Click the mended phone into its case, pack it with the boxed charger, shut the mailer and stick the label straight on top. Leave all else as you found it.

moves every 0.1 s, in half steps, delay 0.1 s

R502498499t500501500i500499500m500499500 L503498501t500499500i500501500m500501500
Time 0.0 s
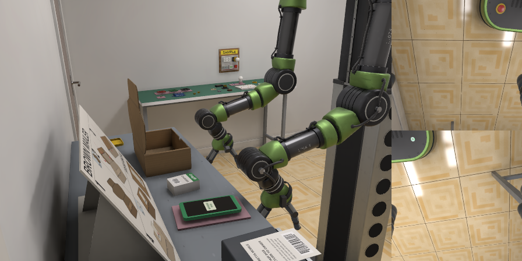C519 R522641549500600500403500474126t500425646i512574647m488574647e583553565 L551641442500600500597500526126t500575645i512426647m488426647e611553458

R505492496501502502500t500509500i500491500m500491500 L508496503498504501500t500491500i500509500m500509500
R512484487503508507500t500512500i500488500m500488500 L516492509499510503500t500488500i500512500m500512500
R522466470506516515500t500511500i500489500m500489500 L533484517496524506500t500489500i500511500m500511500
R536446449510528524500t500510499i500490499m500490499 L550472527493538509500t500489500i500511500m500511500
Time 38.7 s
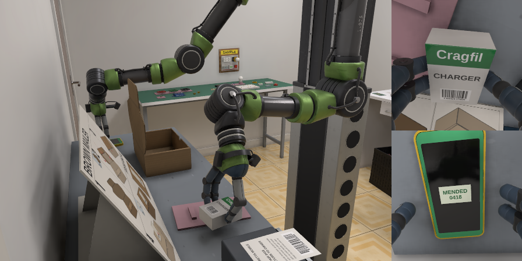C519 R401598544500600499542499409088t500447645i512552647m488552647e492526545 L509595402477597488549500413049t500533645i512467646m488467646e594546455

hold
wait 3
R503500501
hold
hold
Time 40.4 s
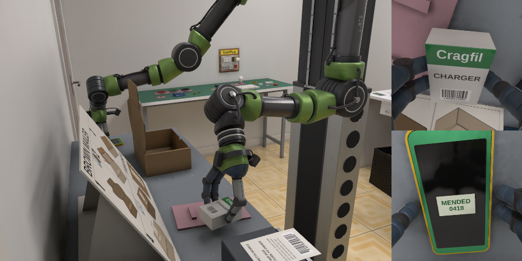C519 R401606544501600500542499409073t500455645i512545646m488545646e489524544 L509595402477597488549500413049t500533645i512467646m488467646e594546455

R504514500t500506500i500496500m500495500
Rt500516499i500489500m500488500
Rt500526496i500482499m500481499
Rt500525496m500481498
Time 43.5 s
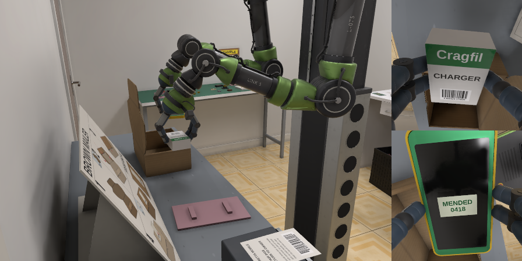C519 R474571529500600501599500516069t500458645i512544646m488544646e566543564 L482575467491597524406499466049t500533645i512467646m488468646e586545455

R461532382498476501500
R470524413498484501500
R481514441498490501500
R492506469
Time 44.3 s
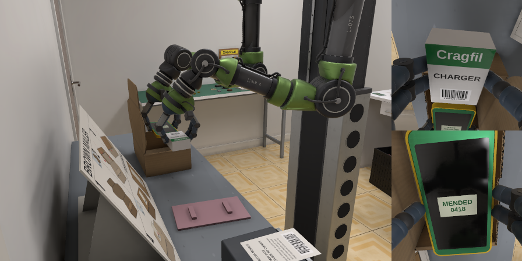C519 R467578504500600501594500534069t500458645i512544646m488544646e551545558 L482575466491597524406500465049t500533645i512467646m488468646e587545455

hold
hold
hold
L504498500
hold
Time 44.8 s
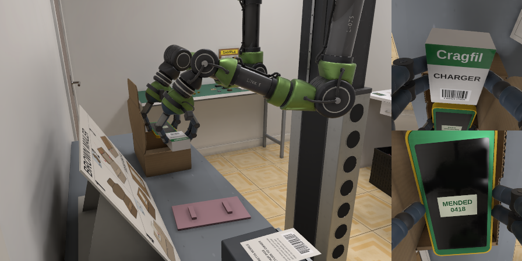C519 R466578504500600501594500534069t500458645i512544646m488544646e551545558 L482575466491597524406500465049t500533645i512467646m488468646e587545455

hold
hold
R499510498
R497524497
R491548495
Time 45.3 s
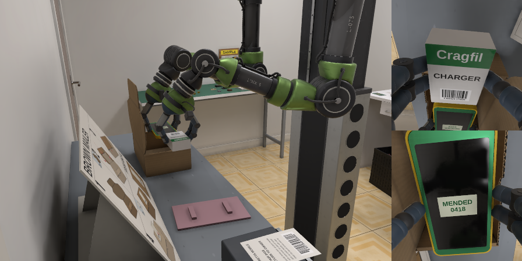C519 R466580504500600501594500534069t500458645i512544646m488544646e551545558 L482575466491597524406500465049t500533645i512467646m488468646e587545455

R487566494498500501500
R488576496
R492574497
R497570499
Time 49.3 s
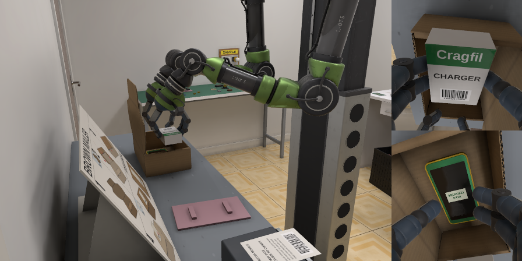C519 R462580521496598481600505506027t500478644i512523646m488523646e562545560 L473577488491597524406500466049t500533645i512467646m488468646e573543460

R422470600461562505500t500498501i500500501m500500501 L464502588
R409472590463560504500t500508498i500494499m500494499 L477500556501500502500
R407474574467552504500t500501500i500499500m500499500 L490500528
R413478558474544504500t500505498i500497499m500497499
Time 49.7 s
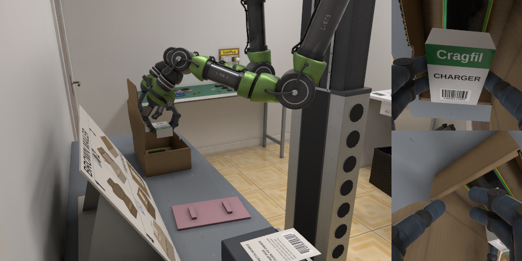C519 R450575536486592464596504473022t500480645i512520646m488520646e559545556 L466578503492597524406500466049t500533645i512467646m488468646e567541465

R436484539482532503500t500497501i500501501m500501501
R456488524488522503500t500497501
R479492513
L504496499
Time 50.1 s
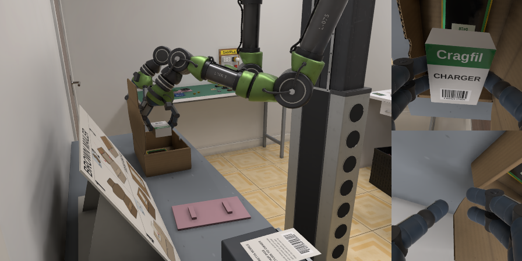C519 R437572544476586455588500453019t500482645i512519646m488519646e550546556 L466578504491597524406500466049t500533645i512467646m488468646e566541465

hold
hold
hold
hold
hold
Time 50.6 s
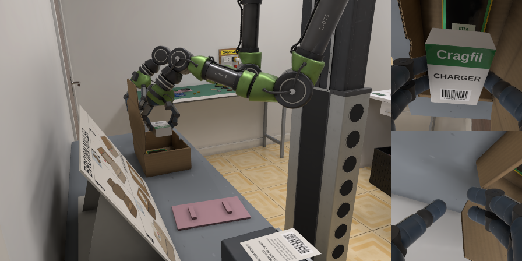C519 R435572545474586455587501451021t500480645i512519647m488519647e549546556 L466578504491597524406500466049t500533645i512467646m488468646e566541465

R503498497
hold
R503498497
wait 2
L501508497
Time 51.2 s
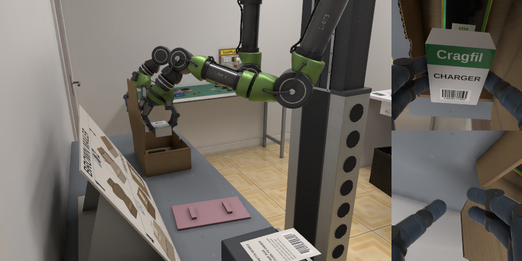C519 R435572544474586455587501451021t500480645i512519647m488519647e549546556 L466578504491597524406500466049t500533645i512467646m488468646e566541465

L499520496
L494540496
L491556495
L491564495
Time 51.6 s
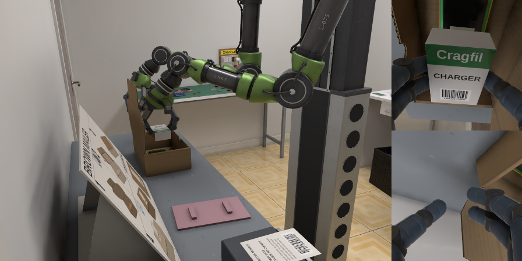C519 R435572544474586455587501451021t500480645i512519647m488519647e549546556 L465584504491597524406500466049t500533645i512467646m488468646e566541465

L496564495
L499560496
L501556497
L504544499
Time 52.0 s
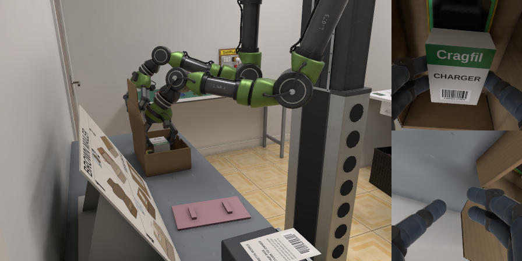C519 R435572544474586455587501451021t500480645i512519647m488519647e549546556 L463594503491597524406500466049t500533645i512467646m488468646e566541465

L504532499
L504520499
L502514499t500482496i500515497m500515497
Lt500494499i500505499m500505499
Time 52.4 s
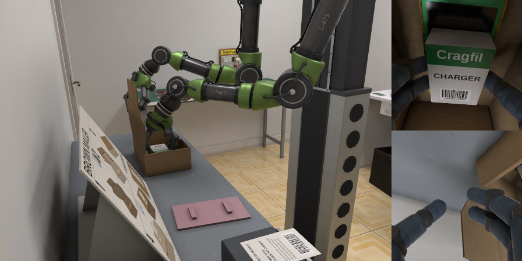C519 R435572544474586455587501451021t500480645i512519647m488519647e549546556 L464599503491597524406500466049t500533645i512467646m488468646e566541465

L502502499t500501500i500499500m500499500
Lt500502500i500498500m500498500
Lt500503500i500497500m500497500
Lt500504500i500496500m500496500
Lt500506500i500495500m500495500
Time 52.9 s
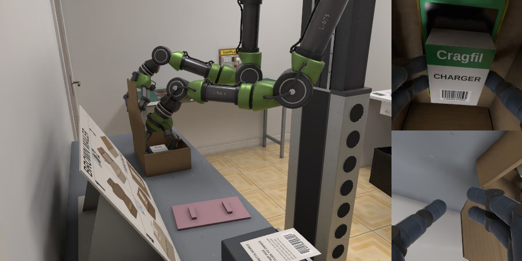C519 R435572544474586455587501451021t500480645i512519647m488519647e549546556 L463600503491597524406500466056t500537645i512464646m488464646e566541465

Lt500504500
hold
hold
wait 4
R509488496 L504486499
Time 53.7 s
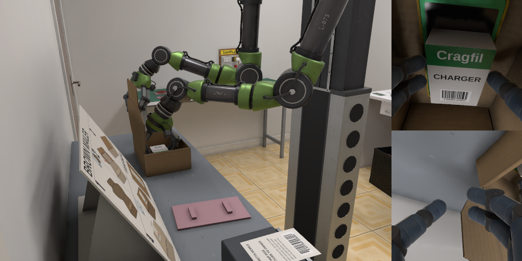C519 R435572544474586455587501451021t500480645i512519647m488519647e549546556 L463600503491597524406500466064t500541645i512460646m488460646e566541465

R518476491503498503500 L504472499
R532454483504494505500 L504450499
R547434473507490508500 L504434500502498499500t500496501i500504501m500504501
R559410459511486511500 L509416501t500488501i500512501m500512501
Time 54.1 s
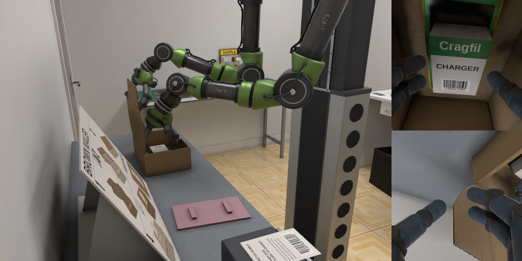C519 R438567543474586456588503453021t500480645i512519647m488519647e551546556 L464595503491597524406500466064t500541645i512460646m488460646e566541465

R566394444514482514500 L516406496t500495500i500504500m500504500
R559386427517478517500 L527406470506496504500t500498500i500502500m500502500
R548386410518476519500 L539414437510494509500t500493500i500507500m500507500
R529394394519474520500 L547426402516490513500t500488500i500512500m500512500
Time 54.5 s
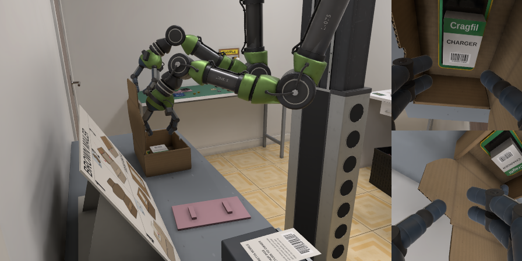C519 R448550533470587461592515463021t500480645i512519647m488519647e556545556 L466579501489596526407500464051t500534646i512467647m488467647e567542464

R513404381519474520500 L548432377519488514500t500488500i500512500m500512500
R494416373519474520500 L545436366521486515500t500491497i500507498m500507498
R481428367519474520500 L539436361521484515500t500497500i500503500m500503500
R467438364519472520500 L532438360522484517500t500494499i500505499m500505499
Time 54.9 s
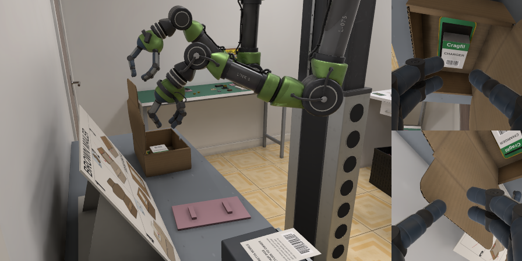C519 R449533513465588467593530480021t500480645i512519647m488519647e547546555 L474567480479591536410496457025t500521644i512479646m488479646e580545457

R458446364519474520500 L525438358520486518500t500488496i500510497m500510497
R451452362519474520500 L516440358519486516500t500499500i500502500m500502500
R449456363519474520500 L510438358519486516500t500505502i500497501m500497501
R449458363519474520500 L504440358519486516500i500495502
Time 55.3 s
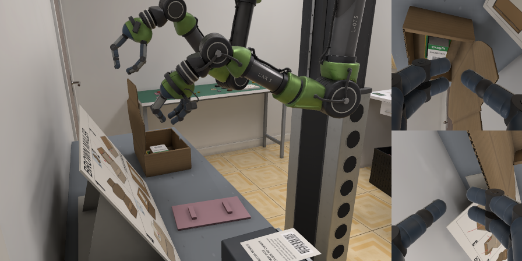C519 R442524489459587472591542499021t500480645i512519647m488519647e532543544 L477557456467583545414493449013t500515643i512484645m488484645e589545454

R450458365516476519500 L499442358517486517500
R453454366517476521500 L493444359517486515500
R456452369517474521500 L487446361517486515500
R466450382516476519500 L484450373516488513500
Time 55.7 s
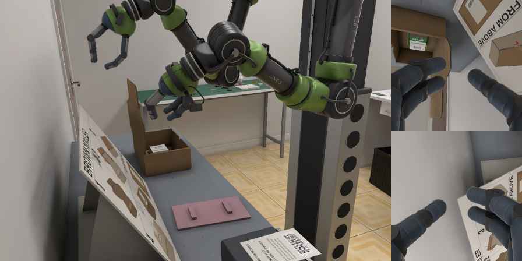C519 R432517465453585476584551517021t500480645i512519647m488519647e521537529 L476547431455574550420492441023t500521646i512481646m488480646e585545451

R477452399513480516500 L485458392513490510500
R486462428510486513500 L488468423509494507500
R493472455506490509500 L493476451507496506500
R498484479504494505500 L497486477
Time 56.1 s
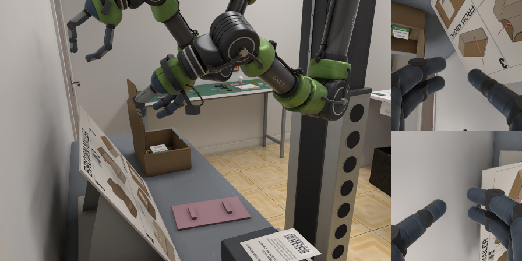C519 R428509447448582478576557532021t500480645i512519647m488519647e514529516 L473539412448566554423492436023t500521646i512480646m488480646e576543441

L501494493501498502500
L501498502
hold
hold
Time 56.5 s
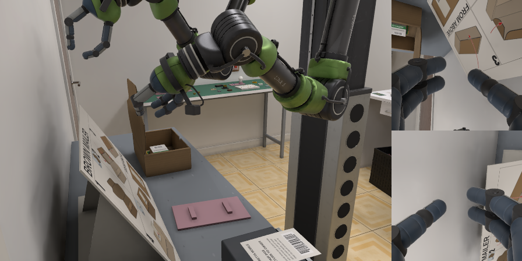C519 R428508446448582478575557533021t500480645i512519647m488519647e513529515 L473539411447566554424492435023t500521646i512480646m488480646e576543441

L501498502
hold
R502498506 L501496504
R501498508 L500496506
hold
R500500506
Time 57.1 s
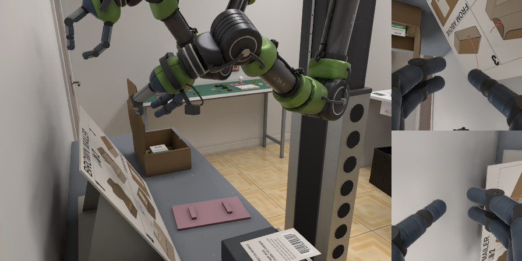C519 R428508446448582477575557533021t500480645i512519647m488519647e513529515 L472539411447566554424492435023t500521646i512480646m488480646e576543441

hold
hold
hold
R501500504 L501502502
R501510504e498512501 L501512502e497512499
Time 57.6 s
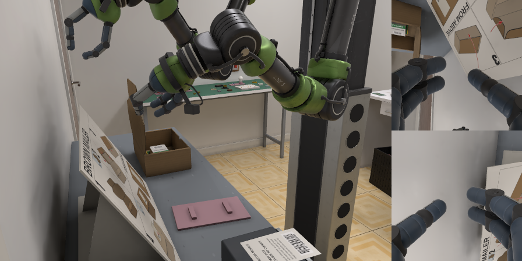C519 R427509447448582477575557533021t500480645i512519647m488519647e513529515 L472539411447566554424492435023t500521646i512480646m488480646e575543441

R501528504e498530501 L501528502e497530499
R503546503e500546500 L501546504e497546499
R501560502e501556504 L501558502e501554502
R501562502e501556504 L501562502e501554502
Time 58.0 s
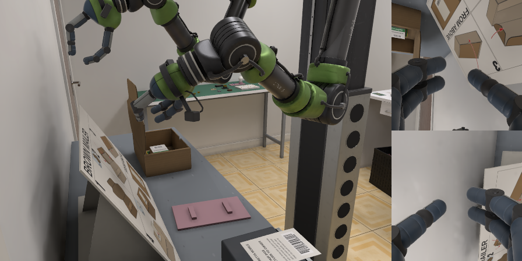C519 R427513447448582477575557533021t500480645i512519647m488519647e513533515 L472543411447566554424492435023t500521646i512480646m488480646e576547441

R501560502e501554504 L503558501e501552502
R503552503e500552500 L503552503e500550500
R503546503e497550499 L503548503e497550499
R503542503e497548497 L501544504e497550497
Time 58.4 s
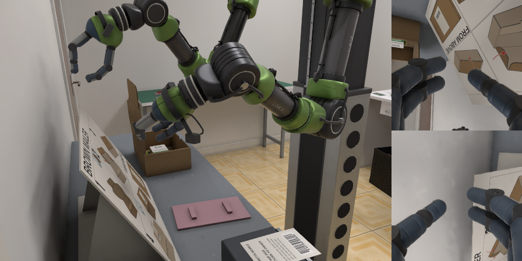C519 R427524447448582478575557533021t500480645i512519647m488519647e514543516 L472554411447566554424492435023t500521646i512480646m488480646e576556441

R501534502e493544494 L501534504e491548495
R501520502e493530494 L501520504e493532494
hold
L501500502
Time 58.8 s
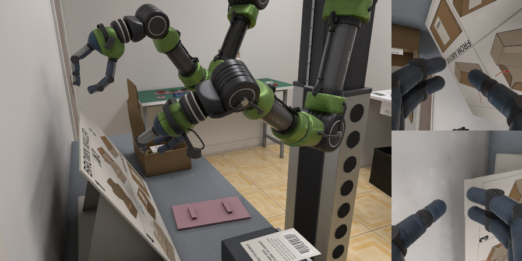C519 R427530447447582477575557533021t500480645i512519647m488519647e513550515 L472560411447566554424492435023t500521646i512480646m488480646e576564441

hold
hold
R501500504
hold
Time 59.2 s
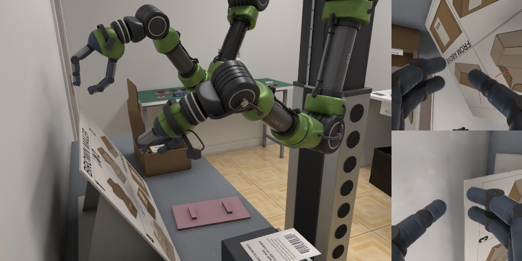C519 R428530447447582477575557533021t500480645i512519647m488519647e513551515 L472560411447566554424492435023t500521646i512480646m488480646e575565441

R501492502
R503480501
R503462501
R504450500498498501500
R504452500
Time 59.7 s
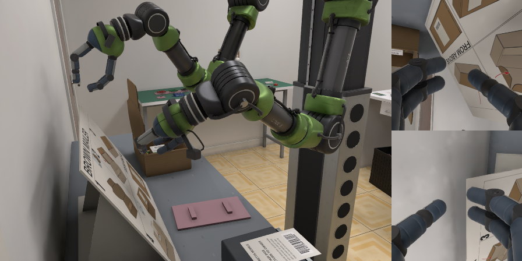C519 R428528447447582477575557533021t500480645i512519647m488519647e512550514 L472561411447566554424492435023t500521646i512480646m488480646e575565441

R503464501
R501478502
hold
hold
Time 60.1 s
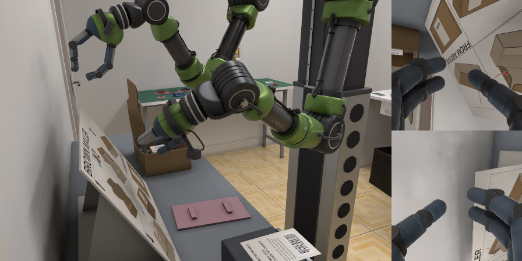C519 R428521446448582476575557533021t500480645i512519647m488519647e510547511 L472561411447566554424492435023t500521646i512480646m488480646e575565441

hold
hold
B494495499
B484486496
B473477493
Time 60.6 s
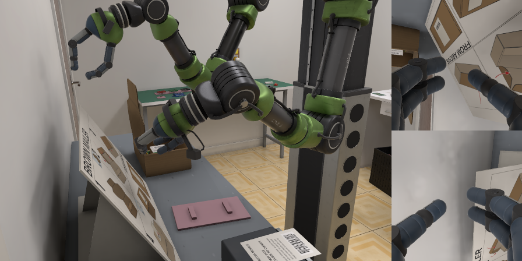C519 R428521447448582477575557533021t500480645i512519647m488519647e510547512 L472561412447566554424492436023t500521646i512480646m488480646e576565442

B464469491
B457463489
B454460489
B454461489
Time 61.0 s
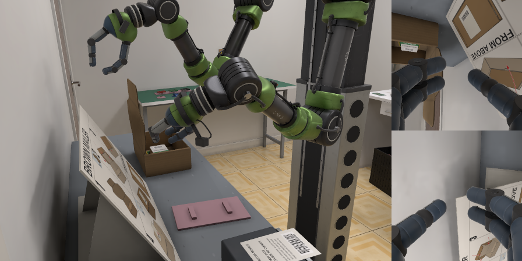C519 R436520473447582478576558531021t500480645i512519647m488519647e522547538 L480560436449566555422492438023t500521646i512480646m488480646e585565465

B458464490
B465470491
B474477493
B484487495
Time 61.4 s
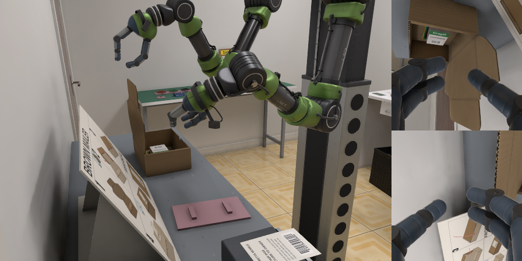C519 R444520495446582479576558529021t500480645i512519647m488519647e529547554 L487560458450566556421492440023t500521646i512480646m488480646e591565480

hold
hold
hold
hold
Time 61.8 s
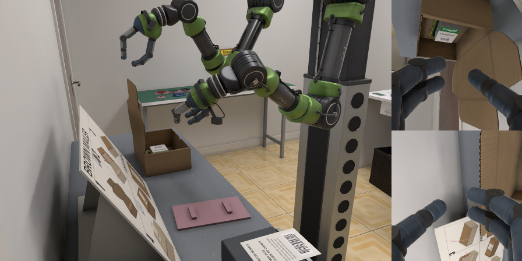C519 R446521501446582480577558528021t500480645i512519647m488519647e532547560 L488560463451566557420492441023t500521646i512480646m488480646e593565485

hold
hold
hold
hold
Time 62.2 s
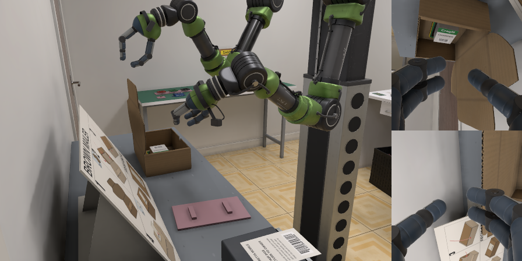C519 R446521500446582480577558528021t500480645i512519647m488519647e532547559 L488560462451566557420492441023t500521646i512480646m488480646e593565485

hold
hold
hold
hold
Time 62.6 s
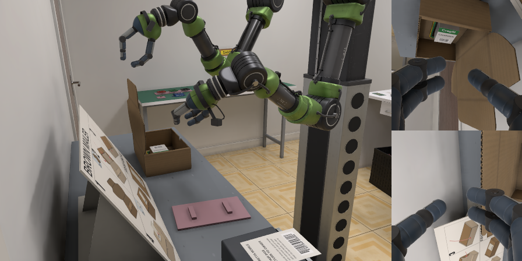C519 R446521500446582480577557528021t500480645i512519647m488519647e532547560 L488561462451566557420492441023t500521646i512480646m488480646e593565485

R502506506 L502498495
R502516506 L501498480
R500534504 L499498453
R500546504 L493498429
